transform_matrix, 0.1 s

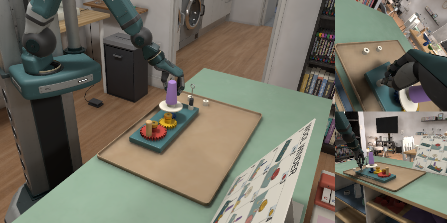R 372 359 89, 2 -1 -100, 68 73 1, 6, tips 16 34 124, 21 53 125, 4 57 126. Camera 1184 -315 640, -67 54 -52, 61 79 4
matrix: -0.733 0.680 0.023 0.372 0.680 0.733 -0.011 0.359 -0.025 0.007 -1.000 0.089; gripper: 0.006; thumb: 0.016 0.034 0.124; index: 0.021 0.053 0.125; middle: 0.004 0.057 0.126

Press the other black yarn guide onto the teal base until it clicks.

matrix: -0.733 0.680 0.023 0.372 0.680 0.733 -0.010 0.359 -0.024 0.008 -1.000 0.083; gripper: 0.000; thumb: 0.015 0.043 0.122; index: 0.021 0.050 0.124; middle: 0.004 0.051 0.123
